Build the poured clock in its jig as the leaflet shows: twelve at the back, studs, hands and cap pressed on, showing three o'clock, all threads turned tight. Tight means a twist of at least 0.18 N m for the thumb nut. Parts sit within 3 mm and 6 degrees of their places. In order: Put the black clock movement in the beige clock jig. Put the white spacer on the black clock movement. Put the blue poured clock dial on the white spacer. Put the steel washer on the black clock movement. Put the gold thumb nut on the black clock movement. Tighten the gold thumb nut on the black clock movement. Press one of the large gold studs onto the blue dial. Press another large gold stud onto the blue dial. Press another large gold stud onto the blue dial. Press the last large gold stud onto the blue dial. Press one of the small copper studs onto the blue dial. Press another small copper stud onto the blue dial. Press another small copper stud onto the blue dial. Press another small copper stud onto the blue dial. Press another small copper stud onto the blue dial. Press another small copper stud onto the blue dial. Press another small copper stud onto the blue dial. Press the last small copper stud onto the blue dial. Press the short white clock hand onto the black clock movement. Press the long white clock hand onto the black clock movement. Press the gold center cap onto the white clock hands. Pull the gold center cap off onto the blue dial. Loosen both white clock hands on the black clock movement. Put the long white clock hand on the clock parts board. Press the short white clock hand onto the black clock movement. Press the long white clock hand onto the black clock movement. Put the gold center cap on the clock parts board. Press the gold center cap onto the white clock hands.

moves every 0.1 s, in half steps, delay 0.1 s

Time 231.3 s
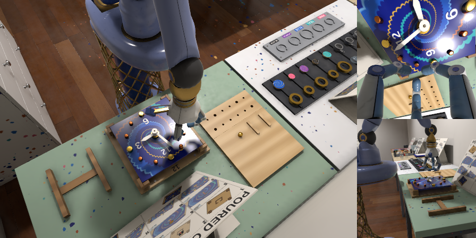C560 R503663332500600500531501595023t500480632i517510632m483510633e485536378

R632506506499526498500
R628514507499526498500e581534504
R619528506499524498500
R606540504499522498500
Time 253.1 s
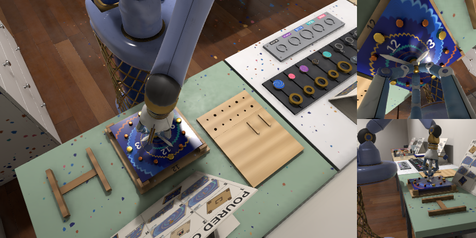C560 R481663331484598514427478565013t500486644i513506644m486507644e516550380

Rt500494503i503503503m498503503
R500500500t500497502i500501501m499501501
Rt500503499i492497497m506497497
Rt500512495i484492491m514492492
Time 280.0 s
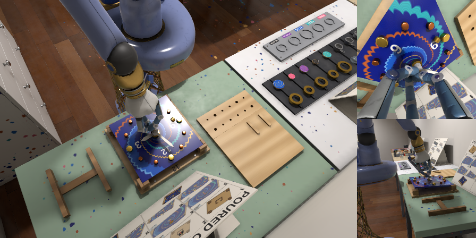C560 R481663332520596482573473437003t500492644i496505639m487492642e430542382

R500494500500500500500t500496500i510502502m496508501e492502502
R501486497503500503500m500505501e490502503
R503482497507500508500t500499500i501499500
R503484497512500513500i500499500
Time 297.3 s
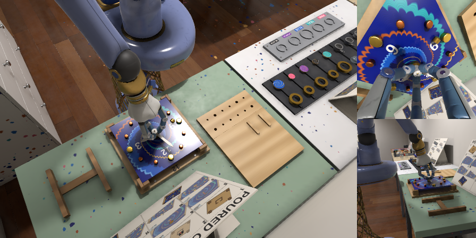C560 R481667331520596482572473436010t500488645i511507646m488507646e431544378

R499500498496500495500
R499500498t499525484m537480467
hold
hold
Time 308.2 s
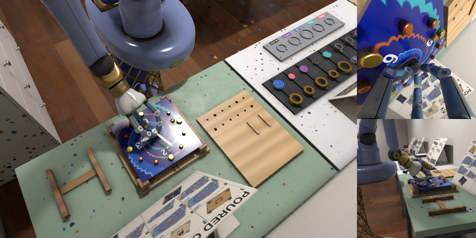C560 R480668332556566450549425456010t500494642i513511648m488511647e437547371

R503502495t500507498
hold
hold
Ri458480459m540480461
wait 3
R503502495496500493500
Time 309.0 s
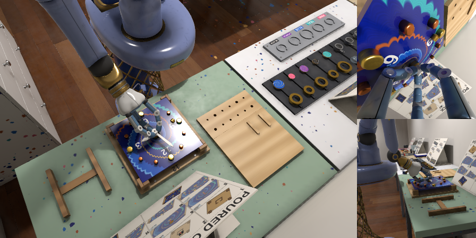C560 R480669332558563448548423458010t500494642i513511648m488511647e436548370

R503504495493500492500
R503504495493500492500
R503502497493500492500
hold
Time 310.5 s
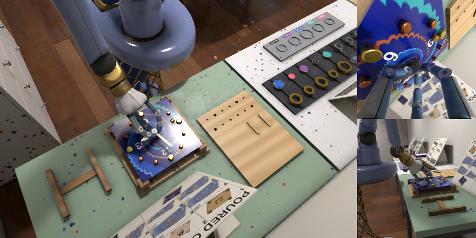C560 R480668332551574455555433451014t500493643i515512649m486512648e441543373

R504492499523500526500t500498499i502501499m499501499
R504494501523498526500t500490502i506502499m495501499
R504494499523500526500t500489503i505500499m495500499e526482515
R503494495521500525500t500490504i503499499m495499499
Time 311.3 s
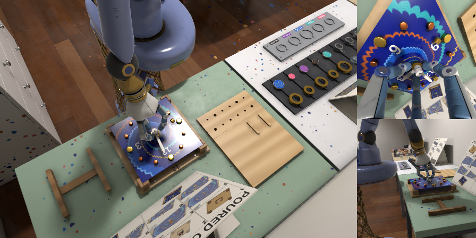C560 R480666332519597485573476436029t500478646i520512646m480512646e469533379

R504498499526500529500t500499500
R501488497520500523500e590522505
R500476500511500513500e558506517
R502468499e534496523
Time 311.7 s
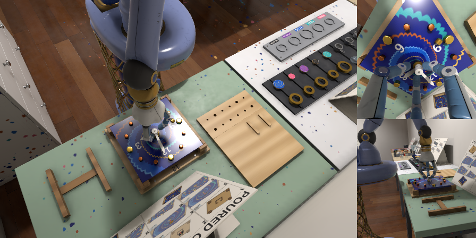C560 R480664332502600499575498434029t500478646i520511647m480511646e491536379

R508466493e524494522
R510476493e513496515
R505490496e506498506
Re503500501
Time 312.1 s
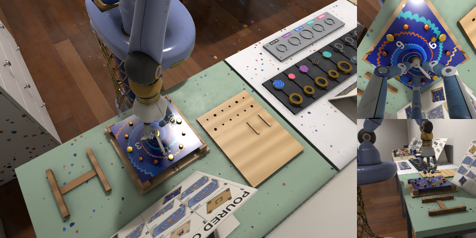C560 R482658331500600500575500434030t500477646i520511647m480511646e496535384

hold
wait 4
R500486500
R500468500e511492522
R500450500e513486534
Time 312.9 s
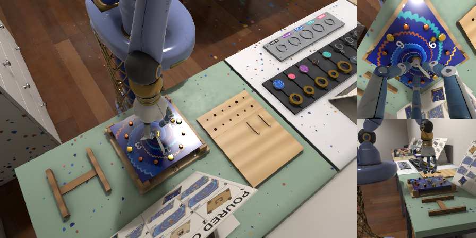C560 R482658331500600500575500434030t500477646i520511647m480511646e496535384

R502440499e510484539
R500446500e506486534
R500464500e507492521
R499482498
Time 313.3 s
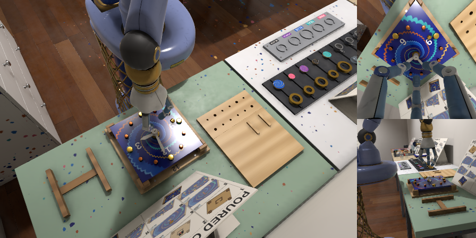C560 R482645331501600500575499434030t500477646i520511647m480511646e498531392

R500494500
hold
R500500500
hold
Rt500492503i507504503m493504503
Rt500474506i524514506m476514506
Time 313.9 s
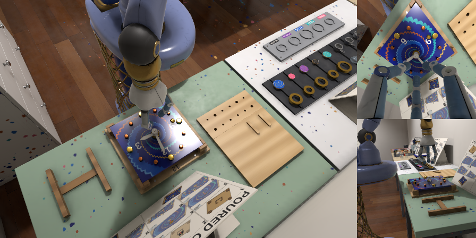C560 R482643331500600500575500434030t500477646i520511647m480511646e499531393

Rt500454503i540524503m460523503
Rt500453498i543525497m457525497
Rt500465494i531518494m469518494
hold
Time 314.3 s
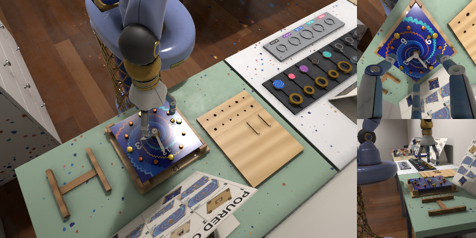C560 R482643331500600500575500434111t500436651i555532652m445531652e499531393

hold
hold
hold
hold
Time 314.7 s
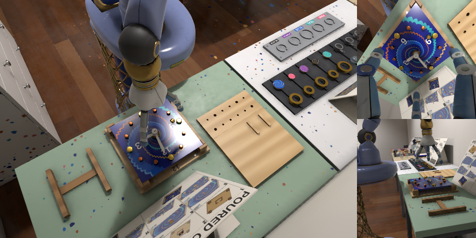C560 R482643331500600500575500434142t500418646i570541647m430541647e499531393

R500496500t500506500i498499500m503498500
R500492500t500512500i493496500m508496500
Rt500513500i490494500m511494500
Rt500510500i490494500m510494500
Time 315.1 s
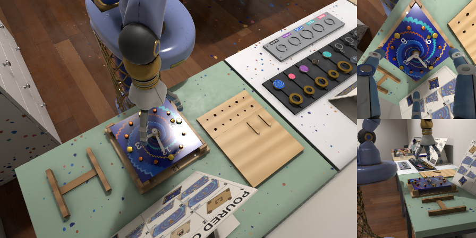C560 R482642331500600500575500434139t500424647i568539647m433539647e499531394

Rt500507500i491494500m510494500
Ri491494500m510494500
Rt500504500i490495500m510494500
Rt500505500i490495500m510494500
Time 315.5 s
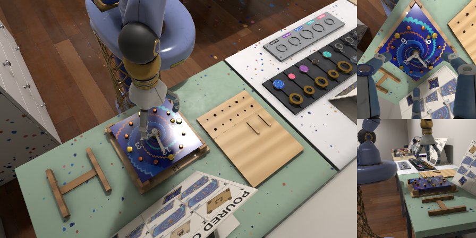C560 R482642331500600500575500434115t500435647i557533647m444532647e499531394

Rt500507500i490495500m510494500
Rt500508500i490494500m510494500
R501502497497500499500t500508500i490494498m510494496
R503506491494498495500t500509500i490494494m510494492
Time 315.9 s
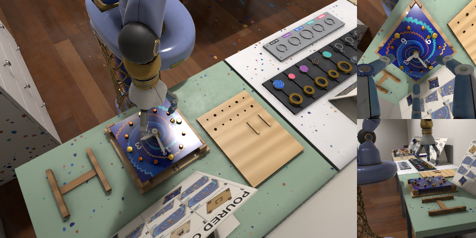C560 R482642331500600500575500434092t500441647i546527647m456525647e499531394

R505510484489498491500t500509500i490494490m510494488
R505514475483496486500t500509500i489494488m510494489e489498493
R500514468477496486500t500511494i490494491m510494493e487500492
R492516463473498488500t500512490i490494495m510495497e480498490
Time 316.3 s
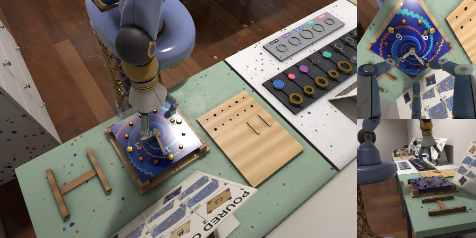C560 R483645327507599492576490436061t500453647i531518638m471517635e497531392

R477516459468502491500t500512487i492495498m505497499e473496488
R456516461466506498500t500511491m505497500e469494487
R436514470467510508500t500509495e465494490
R416514480470516518500t500507499m502499500e463494491
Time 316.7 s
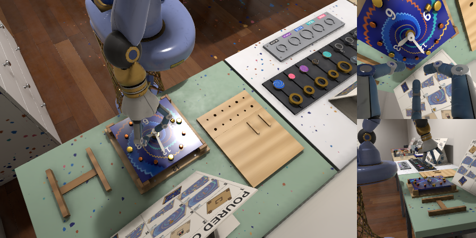C560 R478648318512595471575472440037t500469634i521512632m479512633e492530389

R410510493478524522500t500505500e463492497
R427498500485530517500t500504500e464488505
R446490509490536514500e467486515
R456490520495538512500t500502500e470486518
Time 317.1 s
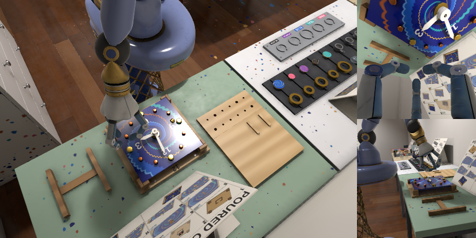C560 R461650315494589455568470433030t500476633i519511632m481511633e484529388

R467494523504534511500e476490512
R485496513511530509500e482496502
R507500508518524505500e486500494
R526504515522518497500e487502492
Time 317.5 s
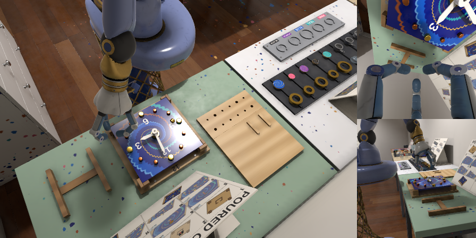C560 R453648319476588460551476417028t500478633i519511632m481511633e479527390

R543504522527512492500e489502491
R557504526529508485500e489502491
R565504526527506479500e487502494
R569500524524502478500e487504494
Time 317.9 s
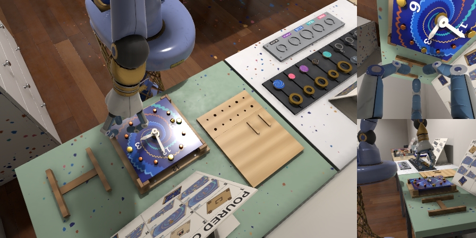C560 R462649324477595480541490409028t500478633i519511632m481511633e476527389

R568496522522500476500e488502495
R560494519518498477500e490502495
R549494514515498481500e492502496
R532494509510498486500e494500495
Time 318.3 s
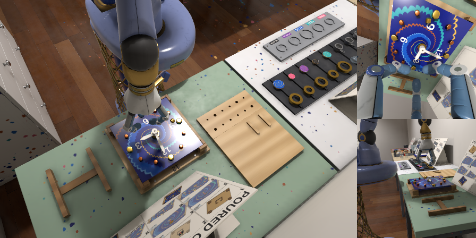C560 R475649329491599494540498408028t500478633i519511632m481511633e474527388

R518496505
R506498500501500496500
R500500500
hold
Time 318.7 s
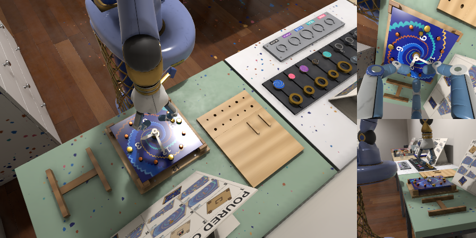C560 R482648331500600500541500409028t500478633i519511632m481511633e474527388

hold
R500512500
R500528500
R497544499
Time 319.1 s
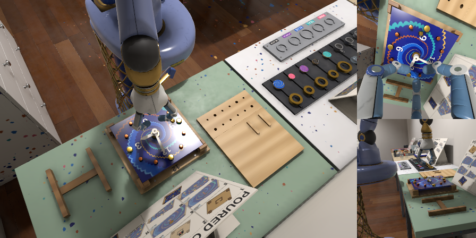C560 R482648331500600500541500409028t500478633i519511632m481511633e474528387

R497554499
R498548501
R500534500
R500516500
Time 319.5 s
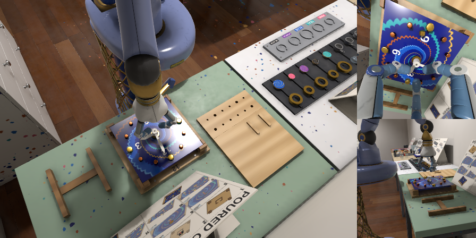C560 R481659331500600500541500409028t500478633i519511632m481511633e475532380

R500504500
hold
hold
hold
R500500500501500502500
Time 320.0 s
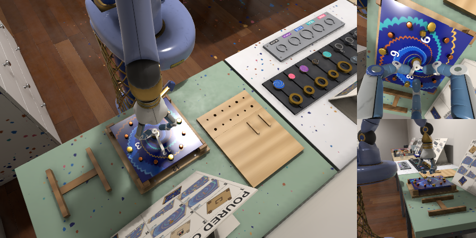C560 R481661331500600500541500409028t500478633i519511632m481511633e475533378

hold
hold
R500514500
R500528500
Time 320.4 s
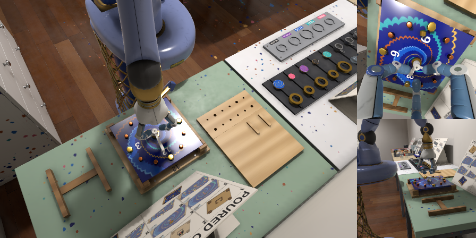C560 R481662331499600500541500409028t500478633i519511632m481511633e475533378

R500530500
R500526500499500498500
R500516500
hold
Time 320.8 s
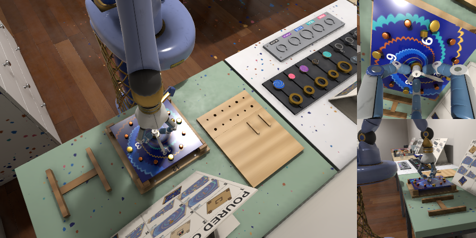C560 R481668331500600500541500409028t500478633i519511632m481511633e476536374

hold
Rt500503500i498499500m502499500
Rt500505500i496498500m504497500
hold
Rt500504500i496498500m504497500
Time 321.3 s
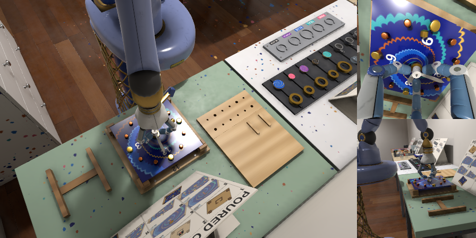C560 R481668331500600500541500409024t500480633i518510632m482510633e475537374

Rt500504500i496498500m505498500
Rt500504500i496498500m505498500
Rt500499500i496498501m505498500
Rt500501498i498499499m502499498
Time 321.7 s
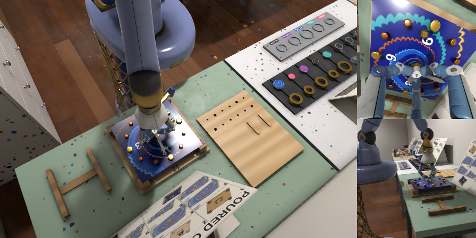C560 R481668331500600500541500409015t500485633i514508633m487508633e475537374

Rt500505496i494496495m507496494
Rt500510494i489494491m511494491
Rt500510494i488493491m512493491
Rt500509495i489494492
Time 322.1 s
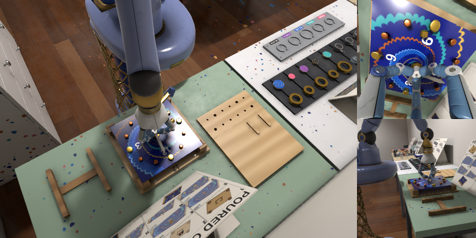C560 R481668331500600500541500409012t500485632i513507632m488507632e475537374

hold
Rm511493492
hold
hold
R500498500
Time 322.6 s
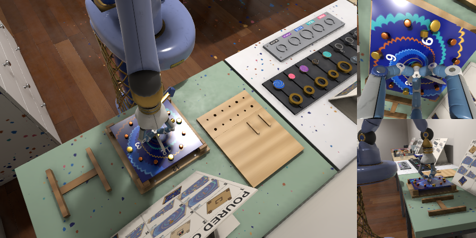C560 R481668331500600500541500409012t500486632i513507632m488507632e475537374

R500494500
R500492500
R500492500
R500488500
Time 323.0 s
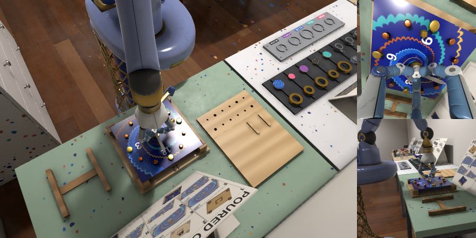C560 R481667331500600500541500409012t500486632i513507632m488507632e475536374

R500484500
R501484502
R500486500
R500488500
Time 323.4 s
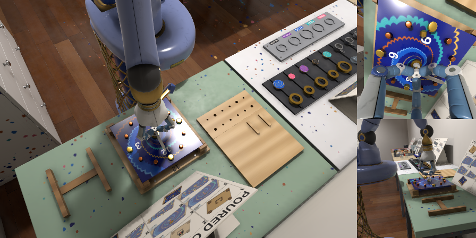C560 R482664331500600500541500409012t500486632i513507632m488507632e475534376

hold
R500498500
hold
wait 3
R517496501
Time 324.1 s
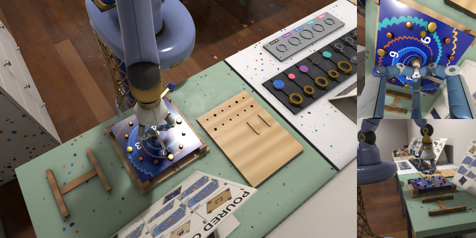C560 R481663331500600500541500409012t500486632i513507632m488507632e475534377

R539494502
R566494502
R587494502
R604496505
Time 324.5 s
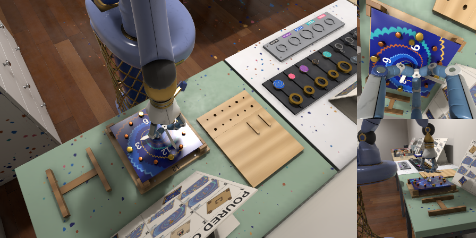C560 R492662331500600500541500409012t500486632i513507632m488507632e479534378

R615500505
R617502505
R619504504
R614512503m510492491
